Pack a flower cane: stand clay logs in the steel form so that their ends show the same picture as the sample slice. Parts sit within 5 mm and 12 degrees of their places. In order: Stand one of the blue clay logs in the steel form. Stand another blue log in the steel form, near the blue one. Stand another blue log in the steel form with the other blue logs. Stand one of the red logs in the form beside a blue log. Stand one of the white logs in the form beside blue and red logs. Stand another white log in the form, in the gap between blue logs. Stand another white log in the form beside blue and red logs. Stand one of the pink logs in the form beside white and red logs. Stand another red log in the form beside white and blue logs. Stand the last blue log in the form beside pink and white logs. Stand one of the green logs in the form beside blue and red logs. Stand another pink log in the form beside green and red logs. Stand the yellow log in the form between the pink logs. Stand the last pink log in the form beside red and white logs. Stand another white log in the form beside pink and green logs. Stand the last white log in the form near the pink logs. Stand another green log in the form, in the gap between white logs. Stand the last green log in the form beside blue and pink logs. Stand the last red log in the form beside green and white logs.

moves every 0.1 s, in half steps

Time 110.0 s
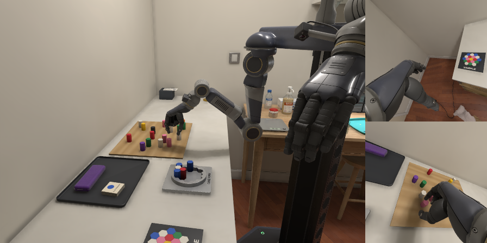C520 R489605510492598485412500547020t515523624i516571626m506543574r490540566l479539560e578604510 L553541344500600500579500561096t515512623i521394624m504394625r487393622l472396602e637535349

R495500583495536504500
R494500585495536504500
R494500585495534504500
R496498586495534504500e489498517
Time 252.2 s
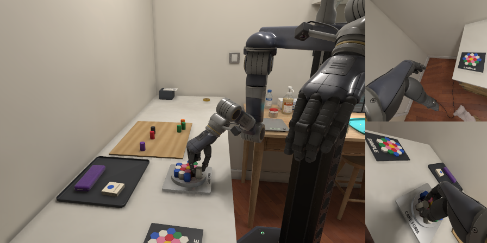C520 R513613441498600499406497467009t516530624i516562625m506545563r490543556l478542550e579604504 L553541344500600500579500561096t515512623i521394624m504394625r487393622l472396602e637535349

R502508501
R503510499
R504512501
R503510499
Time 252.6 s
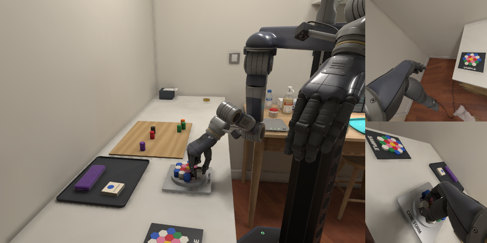C520 R514616440498600499406498467009t516530624i516562625m506545563r490543556l478542550e580604506 L553541344500600500579500561096t515512623i521394624m504394625r487393622l472396602e637535349

R502506501
hold
hold
hold
Rt501506499i501495499
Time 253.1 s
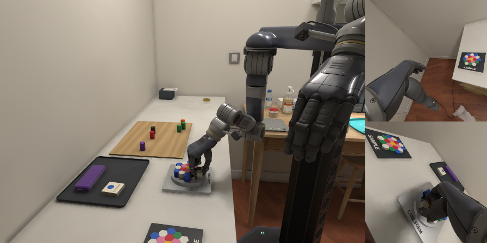C520 R514617440498600499406498467009t516530625i516562625m506545563r490543556l478542550e580604506 L553541344500600500579500561096t515512623i521394624m504394625r487393622l472396602e637535349

Rt500501500i500499500
Rt500498500i500501500
Rt500497500i500502500
Rt500496500i500504500
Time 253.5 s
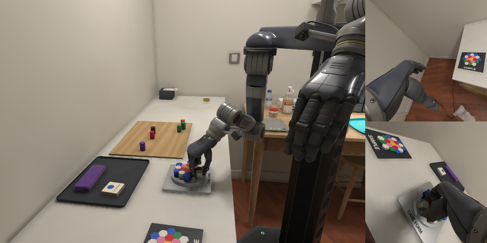C520 R514617440498600499406498467012t516528625i516564626m506545563r490543556l478542550e580604506 L553541344500600500579500561096t515512623i521394624m504394625r487393622l472396602e637535349

Rt500496500
Rm500499503r500499502l500499501
Rt500499500i500502500m500499506r500498506l500499503
Rm500500506r500499504l501498506
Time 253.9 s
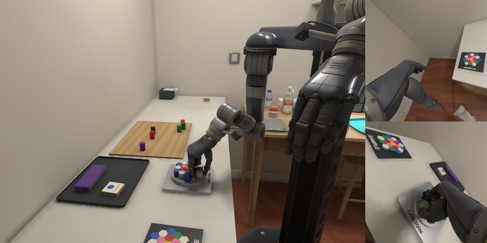C520 R514617440498600499406498467017t515524625i516568626m506544566r490542558l478541552e580604506 L553541344500600500579500561096t515512623i521394624m504394625r487393622l472396602e637535349

Ri499501500m500500506r500497504l501499504
R501488503m500500505r500499505
R501472503m500499503l500500502
R499454509500504500500m500500502
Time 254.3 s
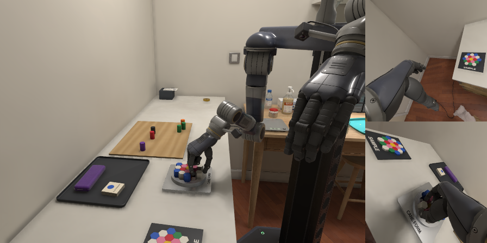C520 R514614440498600499406497467017t515524625i515569626m507544573r490540564l478540556e579604505 L553541344500600500579500561096t515512623i521394624m504394625r487393622l472396602e637535349

R496442521500508500500
R494452546500516500500m500500501r500500501l500500502
R490476577500524500500
R487494597501530498500
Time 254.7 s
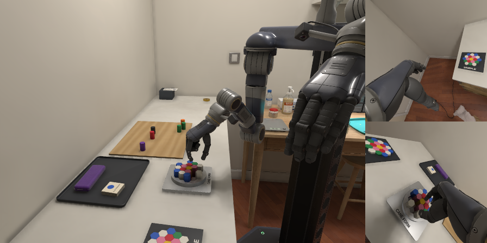C520 R512605450497600499402497478017t515524625i515569626m507543574r490540566l478540558e578604503 L553541344500600500579500561096t515512623i521394624m504394625r487393622l472396602e637535349

R486498601501534498500l501500501
R486500598500534500500
R486500594500534500500
R487500589500534500500
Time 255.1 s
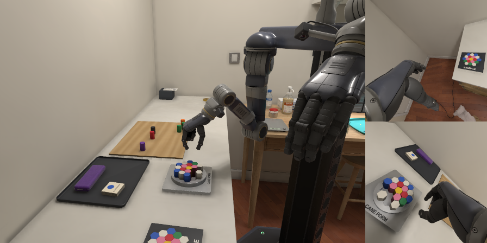C520 R509605472498600500400498504017t515524625i515569626m507543574r490540566l479540559e583603510 L553541344500600500579500561096t515512623i521394624m504394625r487393622l472396602e637535349

R489500586501534498500
R489500586501534498500
R490500584500536500500
R488500583500536500500
